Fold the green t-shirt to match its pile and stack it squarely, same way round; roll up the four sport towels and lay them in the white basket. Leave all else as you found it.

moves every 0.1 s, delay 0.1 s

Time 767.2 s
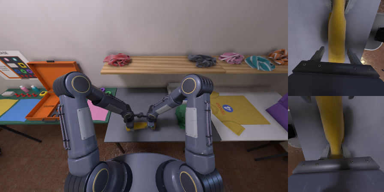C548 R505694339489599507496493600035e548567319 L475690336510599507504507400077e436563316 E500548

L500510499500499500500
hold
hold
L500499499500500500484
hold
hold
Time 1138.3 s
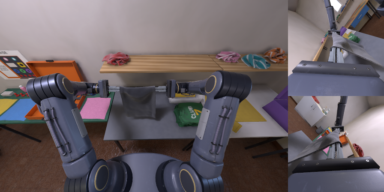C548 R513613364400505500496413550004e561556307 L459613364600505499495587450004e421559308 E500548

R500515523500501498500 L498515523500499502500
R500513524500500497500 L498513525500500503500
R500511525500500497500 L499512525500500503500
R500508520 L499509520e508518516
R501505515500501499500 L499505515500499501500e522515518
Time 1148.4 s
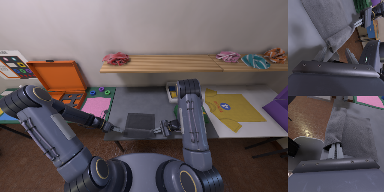C548 R515691324421562500483479596004e545578326 L453680323576565498550440438063e399567301 E500548

L510503499537532500500
L511505499537532500500
L510505499530526500500e490512500
L508505499521518500500e494509502
L505503499512510500500
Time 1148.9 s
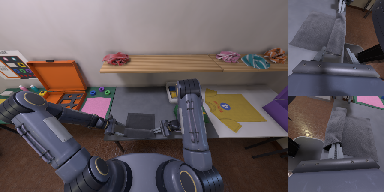C548 R515691324421562500483479596004e545578326 L459682323575566499501497400066e392573299 E500548

hold
hold
L501501502
L502504504500500500497
L504507506499500499500
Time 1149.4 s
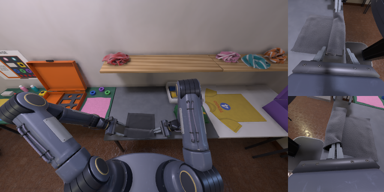C548 R515691324421562500483479596004e545578326 L459683324575566499498501400066e391574300 E500548

L505509506
L505510504
L505511501
L504512500
L502513500
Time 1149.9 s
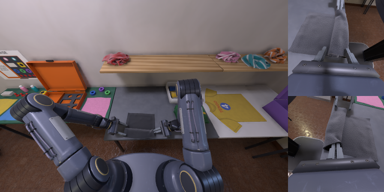C548 R515691324421562500483479596004e545578326 L462689326576565498498499400063e390581305 E500548

L500511500
L500507499500500500497
hold
L500501499
hold
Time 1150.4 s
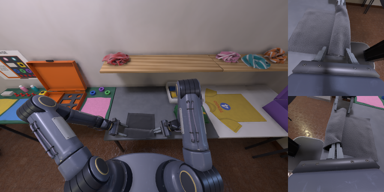C548 R515691324421562500483479596004e545578326 L462693326576565498498499400063e389585306 E500548

hold
hold
hold
L501499499501500501490
L501500498501500501490
L501500497501500501490
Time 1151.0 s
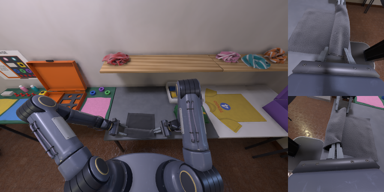C548 R515691324421562500483479596004e545578326 L462693326575566498498500400050e389585306 E500548

L501500497501500500490
L500499497500500500490
L500500497
hold
L501500499501500500490
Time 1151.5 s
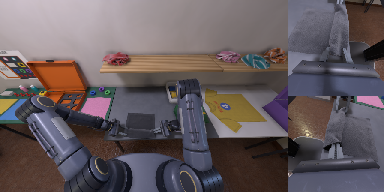C548 R515691324421562500483479596004e545578326 L462693325575566498498500400040e389585306 E500548

L501499499501500500490
L500499499500500500490
L500500499500500500490
L500500499500500501490
hold
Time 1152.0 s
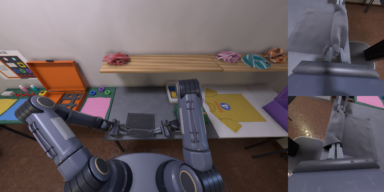C548 R515691324421562500483479596004e545578326 L462693325575566498498500400014e389584305 E500548

hold
L501500500501499500493
L501500500501499500493
L500501500500500500494
L500501500500500500494
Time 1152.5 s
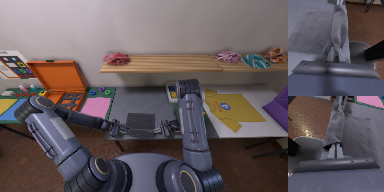C548 R515691324421562500483479596004e545578326 L462693325575566499498500400012e389585305 E500548

L500500500500500500494
hold
L500501499500500501500
hold
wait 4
R508499500500500500512
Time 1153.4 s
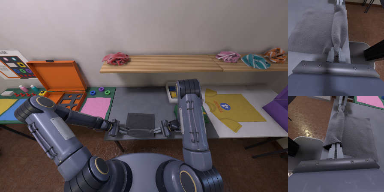C548 R515691324421562500483479596004e545578326 L462693325575566499498500400011e388585305 E500548

R515498500
R519497499
R520496499500500500517
R522494500500500499500
R518491499500500499514
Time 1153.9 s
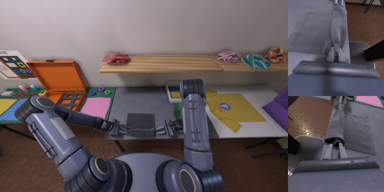C548 R523689324421562500483479596021e549578326 L462693325576565499498500400011e388585305 E500548

R514489499
R511488499500500500500
R507493499
R503497500
hold
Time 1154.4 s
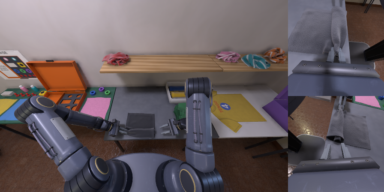C548 R529685324422562500483479596033e553573323 L462693325575566499498500400011e388585305 E500548

hold
R500498499508493500500e498500500
R501497499518486500504
R502495498527479499500
R503494498535472499508
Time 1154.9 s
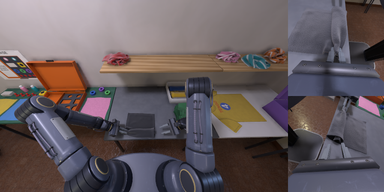C548 R529684324422562500470462587033e553573323 L462693325575566499498500400011e388585305 E500548

R503493499538470499500
R502494499539469499506e508492493
R501495499539469499500e508493493
R501496499539469499503e510494493 L500501500
R501496498539469500500e511495494
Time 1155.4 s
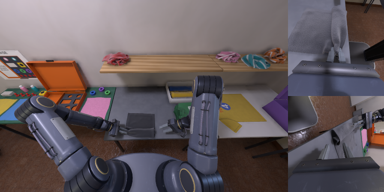C548 R530681324423564501436424506047e559567318 L462693325576566499498500400011e388585305 E500548

R500496499539468500500e511495494
R499497499538468500500
R498497499538467500505
R497497499539468499500
R497497499539468500500
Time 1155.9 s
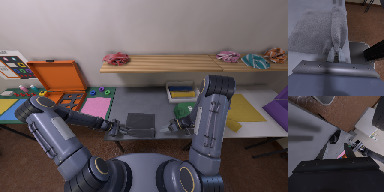C548 R529679324423564501459452422052e565564314 L462693325575566499498500400011e389585305 E500548

R498498498538468500500
R498499499538468500504
R497499499538468500500e509500497
R497500499539468500500
R497500499539468499500
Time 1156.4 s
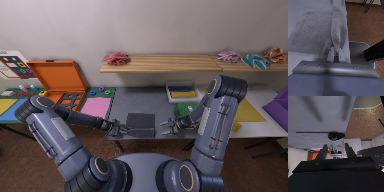C548 R528679324423564501509512401056e570564312 L462693325575566499498500400011e389585305 E500548

R497499499539468499503
R496499499538468500500
R496500498537468500500
R496500498538468500500e510502497
R495499499539468500503
